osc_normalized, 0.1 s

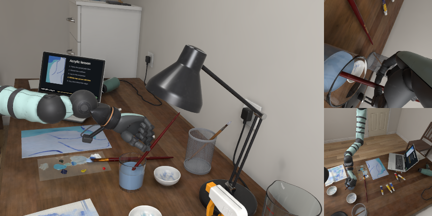R 406 -525 121, 24 -84 -48, 92 36 -17, 0, tips 15 36 108, 22 55 110, 5 45 65, -12 42 57, -28 40 52. Base. Camera -164 -1015 547, 72 59 -36, 66 -74 11

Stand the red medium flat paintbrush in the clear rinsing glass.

[0.006, -0.005, -0.001, 0.000, 0.000, 0.000, 0.99, 0.000, -0.013, 0.000, 0.000, 0.019, 0.006, 0.000, 0.000, 0.000, 0.000, 0.000, 0.000, 0.000, 0.000, 0.000, 0.000, 0.000, 0.000]
